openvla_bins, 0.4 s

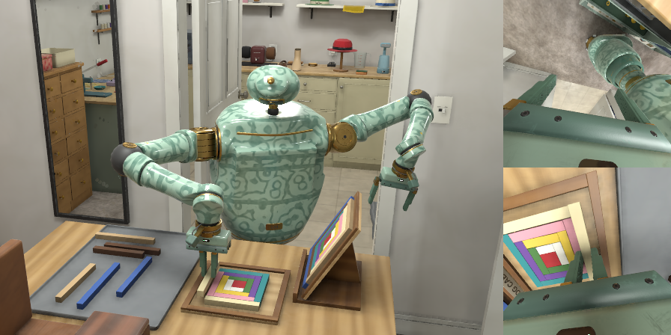R -115 282 1450, -2 94 34, -98 -9 18, 16. L 454 119 1783, -21 84 49, -98 -20 -7, 110. Base. Camera 806, 2 -94 -33

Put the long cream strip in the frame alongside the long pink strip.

129 140 132 130 129 126 22 128 128 128 128 128 128 255 128 128 128
